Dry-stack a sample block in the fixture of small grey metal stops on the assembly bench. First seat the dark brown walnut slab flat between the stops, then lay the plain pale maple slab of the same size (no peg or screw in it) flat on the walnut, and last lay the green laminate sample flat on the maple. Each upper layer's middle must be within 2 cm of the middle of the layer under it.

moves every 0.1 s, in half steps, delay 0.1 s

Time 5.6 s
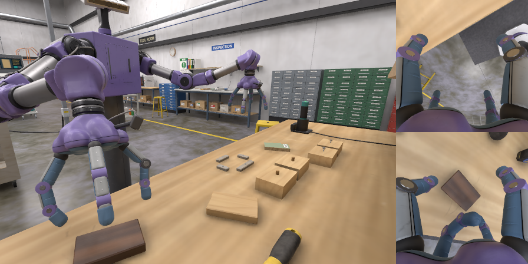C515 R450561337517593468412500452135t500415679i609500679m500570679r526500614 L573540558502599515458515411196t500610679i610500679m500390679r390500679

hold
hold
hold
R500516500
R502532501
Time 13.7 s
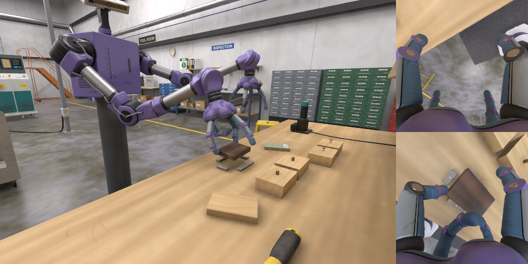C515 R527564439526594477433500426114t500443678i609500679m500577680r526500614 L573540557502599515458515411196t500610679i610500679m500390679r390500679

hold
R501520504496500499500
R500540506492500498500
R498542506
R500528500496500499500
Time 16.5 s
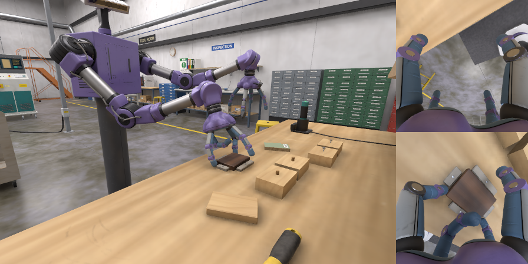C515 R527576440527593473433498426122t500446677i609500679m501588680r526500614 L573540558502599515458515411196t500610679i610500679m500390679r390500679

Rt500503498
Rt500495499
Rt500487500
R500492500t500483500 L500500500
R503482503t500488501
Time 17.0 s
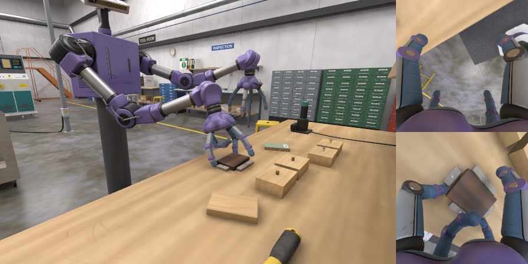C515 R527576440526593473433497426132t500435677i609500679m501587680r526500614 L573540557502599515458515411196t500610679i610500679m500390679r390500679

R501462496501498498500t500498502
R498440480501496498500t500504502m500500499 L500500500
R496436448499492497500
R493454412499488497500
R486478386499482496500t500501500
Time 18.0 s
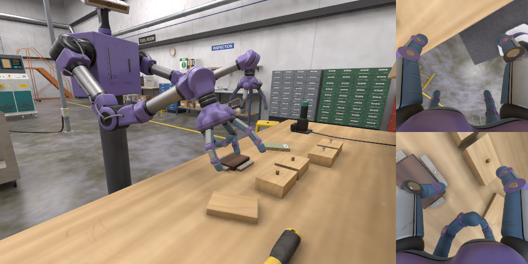C515 R523562398538590478452499412132t500435679i609500679m501587679r526500614 L573540557502599515458515411196t500610679i610500679m500390679r390500679

R487498378498480493500
R485498376498480493500
R485500382498482493500
R487500395498484493500
R490500419497488495500
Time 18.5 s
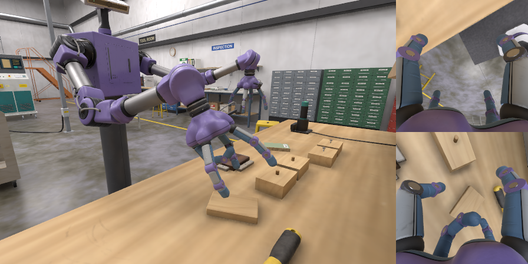C515 R519562367546587485468500405132t500435679i609500679m501587679r526500614 L573540557502599515458515411196t500610679i610500679m500390679r390500679

R494500446499492496500
R498500472
R499502489
R501500498498500499500
hold
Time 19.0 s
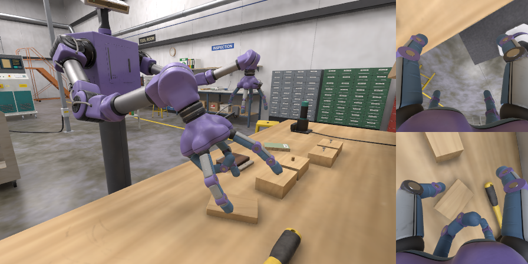C515 R518562360548587486472500404132t500435679i609500679m501587679r526500614 L573540557502599515458515411196t500610679i610500679m500390679r390500679

hold
Rt500503500m499487501
hold
Rm500487501
Rm500487500
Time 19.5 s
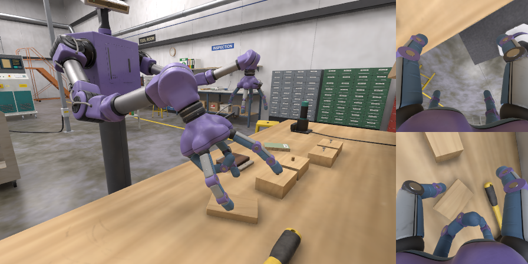C515 R519562360548586486472500404118t500438679i609500679m500575680r526500614 L573540557502599515458515411196t500610679i610500679m500390679r390500679

Rm500487499
Rm500487499
Rm500488499
hold
hold
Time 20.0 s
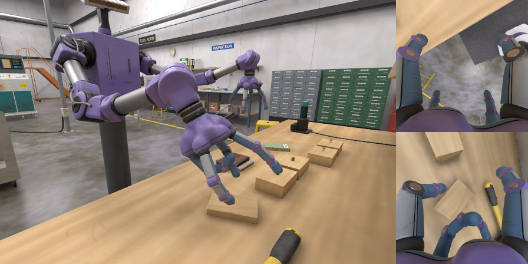C515 R519562360548586486472500404100t500438679i609500679m500557679r526500614 L573540557502599515458515411196t500610679i610500679m500390679r390500679

hold
R502516501
R502534501m500499500
R502546501
R500546500
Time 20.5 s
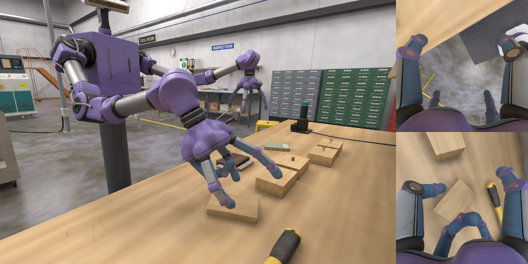C515 R519568360548587486472500404098t500438679i609500679m500555679r526500614 L573540557502599515458515411196t500610679i610500679m500390679r390500679

R500542500
R498534499
R500522500
R500514500
hold
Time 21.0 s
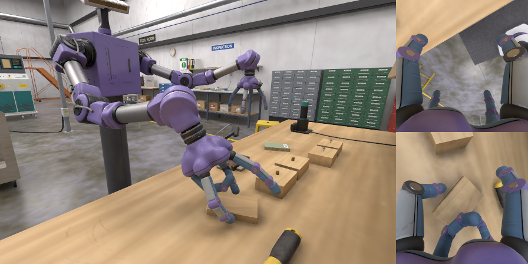C515 R519575360548586486472500404098t500438679i609500679m500555679r526500614 L573540557502599515458515411196t500610679i610500679m500390679r390500679

hold
hold
hold
Rt500513501m500493501
Rt500512502m500494502
Rt500512501m500494501
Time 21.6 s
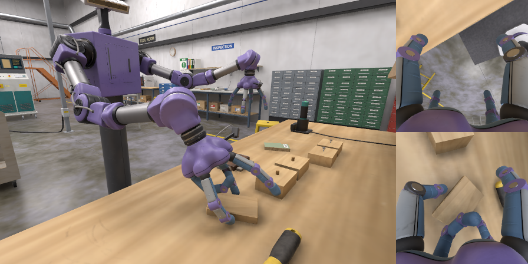C515 R519576360548586486472500404084t500447680i609500679m500551680r526500614 L573540557502599515458515411196t500610679i610500679m500390679r390500679

Rt500513499m500492500
Rt500516498m500491499
Rt500516497m500490499
Rt500518495m500489498
Rt500520493
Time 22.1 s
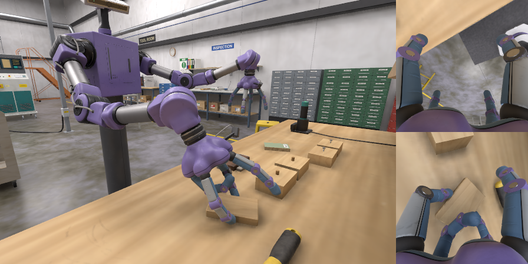C515 R519575360548586486472500404074t500458680i609500679m501552682r526500614 L573540557502599515458515411196t500610679i610500679m500390679r390500679

Rt500521491
Rt500520491
Rt500517491
hold
hold
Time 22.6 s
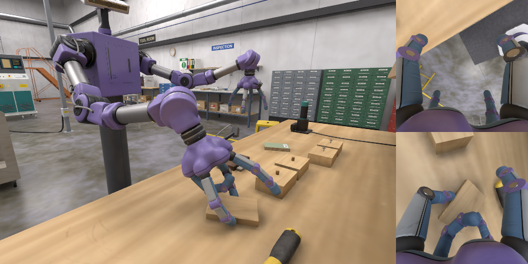C515 R519575360548586486472500404074t500465677i609500679m502558683r526500614 L573540557502599515458515411196t500610679i610500679m500390679r390500679

R500490500
R501476503
R503450509500496500500
R504430520500490500500
R507422538500482500500
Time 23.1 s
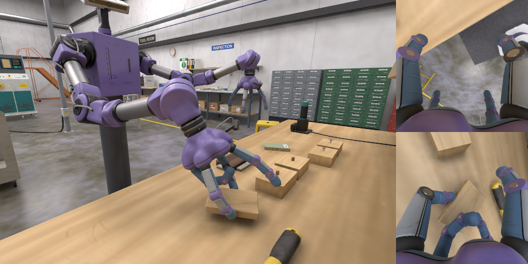C515 R519566362549586487475500403074t500465676i609500679m500559683r526500614 L573540557502599515458515411196t500610679i610500679m500390679r390500679

R510426560500472500500
R512436580502464501500
R516450589502458501500
R516462593502454501500
R518472600502454501500
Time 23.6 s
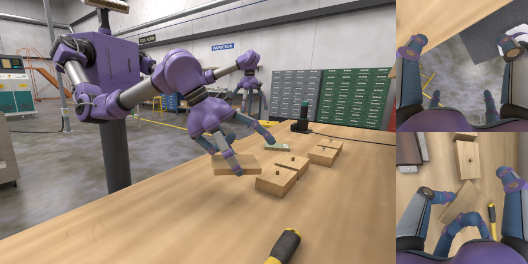C515 R523551382550586503507500400074t500466676i609500679m500559683r526500614 L573540557502599515458515411196t500610679i610500679m500390679r390500679

R518484602502452501500
R520496603502452501500
R520510603502452501500
R520520603502452501500
R519532598500454500500
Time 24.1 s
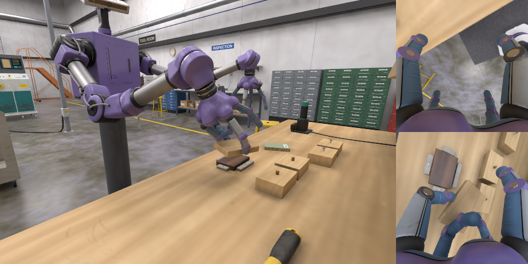C515 R527552410544586524547500412074t500466676i609500679m500559683r526500614 L573540557502599515458515411196t500610679i610500679m500390679r390500679

R516538593500458500500
R515538585502462501500
R513534569502468501500
R509524549500476500500
R505516531500486500500
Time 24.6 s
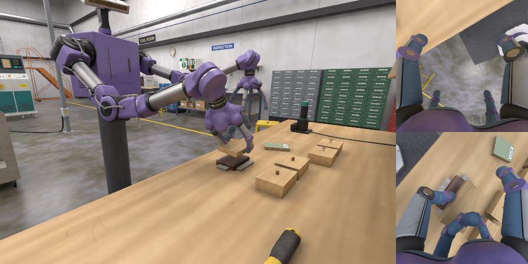C515 R531561430535587536573500431074t500466676i609500679m500559683r526500614 L573540557502599515458515411196t500610679i610500679m500390679r390500679

R502508513500494500500
hold
hold
hold
R492520504501504492500
R484538510499508485500
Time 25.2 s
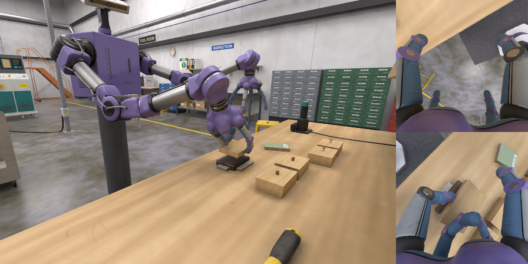C515 R531562432534586537574499433074t500466676i609500679m500559683r526500614 L573540557502599515458515411196t500610679i610500679m500390679r390500679

R485540508500506487500
R495524503500502494500
R500516500
R500514500
R500510500
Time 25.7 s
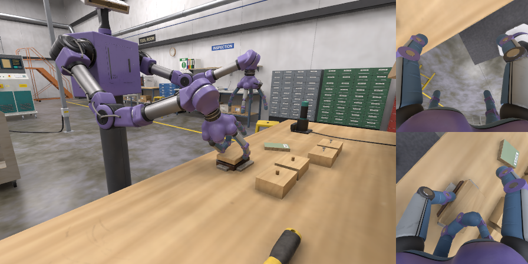C515 R529570433541584536572494431074t500466676i610500679m500559683r526500614 L573540557502599515458515411196t500610679i610500679m500390679r390500679

R500506500
hold
hold
Rt500486502m500509500
Rt500481504m500511500
Rt500478505m499512500
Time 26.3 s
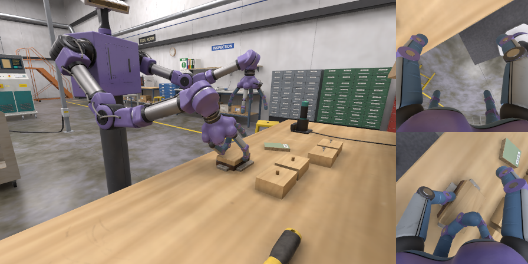C515 R529571433541584535572494431081t500460677i610500679m500561683r526500614 L573540557502599515458515411196t500610679i610500679m500390679r390500679

R500502500t500480503m500506499
Rt500483500m500502498
Rt500486499m500502498
Rt500486498m500501498
Rt500489498m500500498
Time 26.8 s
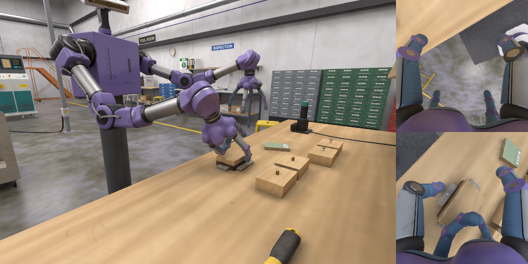C515 R529571433541584536572494431120t500430680i610500679m500570682r526500614 L573540557502599515458515411196t500610679i610500679m500390679r390500679

Rm500498498
Rm500497499
Rt500499500m500498499
hold
hold
R500486500
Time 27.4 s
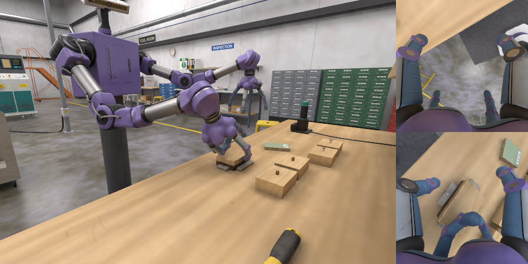C515 R529571433541584536572494431127t500421679i610500679m500567679r526500614 L573540557502599515458515411196t500610679i610500679m500390679r390500679

R501468503500502500500
R517444514502510501500
R536436531502522501500
R568454557502542501500
R593482578504558501500
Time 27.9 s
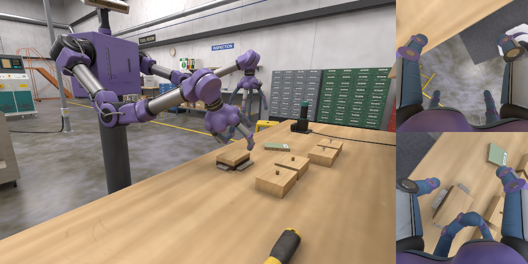C515 R537559439547584529559495420127t500421679i610500679m500567679r526500614 L573540557502599515458515411196t500610679i610500679m500390679r390500679

R607502591504566499500
R609508592503568499500
R607512591503568499500
R606510589501566496500
R589508577499554496500
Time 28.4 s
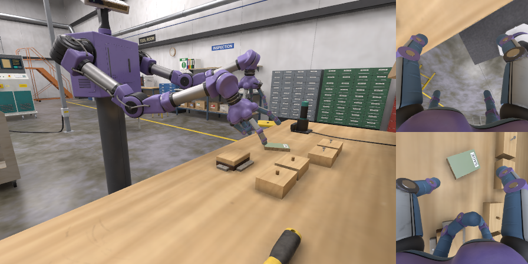C515 R566561461555583502503500400127t500421679i609500679m500567679r526500614 L573540557502599515458515411196t500610679i610500679m500390679r390500679

R570506562499542496500
R555504545499532496500
R536504531501522496500
R520502517501512498500
hold
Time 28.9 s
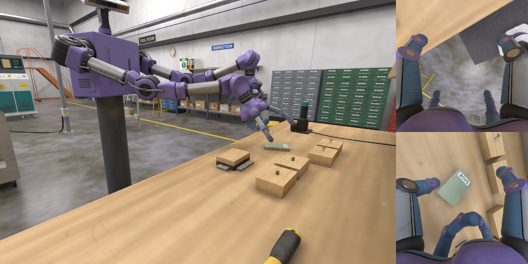C515 R578562471555582487477500403127t500421679i610500679m500567679r526500614 L573540557502599515458515411196t500610679i610500679m500390679r390500679

hold
hold
hold
hold
Rm500490500
Rm500495502
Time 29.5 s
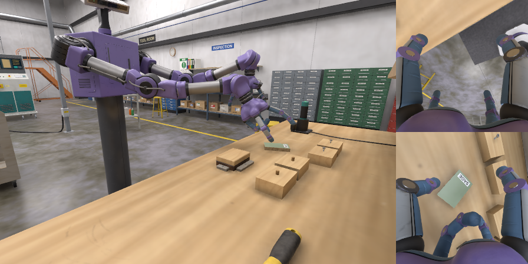C515 R578562471555582487477500403125t500421679i610500679m500566679r526500614 L573540557502599515458515411196t500610679i610500679m500390679r390500679

Rm500495502
Rm500495502
Rm500495502
Rm500494502
Rm500493501
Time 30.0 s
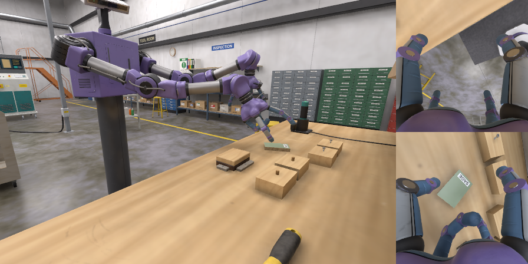C515 R578562471555582487477500403117t500421679i610500679m500557682r526500614 L573540557502599515458515411196t500610679i610500679m500390679r390500679

Rm500492500
Rm500491499
Rm500491499
Rm500491499
Rm500491499
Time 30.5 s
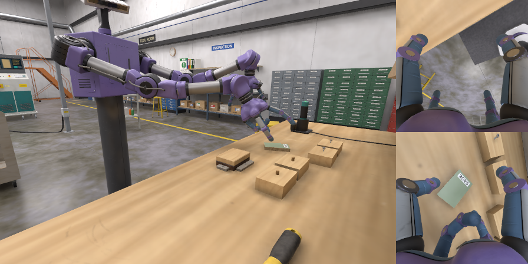C515 R578562471555582487477500403104t500421679i610500679m500545682r526500614 L573540557502599515458515411196t500610679i610500679m500390679r390500679

Rm500491499
R500510500m500491499
R502524501498502499500m500491499
R503538499m500491498
R502544501m500493498
